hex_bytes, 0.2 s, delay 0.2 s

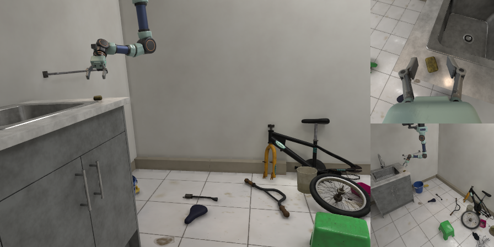R -454 45 1386, 2 64 -77, -100 -5 -7, 67. Base. Camera 1072, -2 22 97, 100 7 0

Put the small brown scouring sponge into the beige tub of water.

7178138568EE84778A501800800800
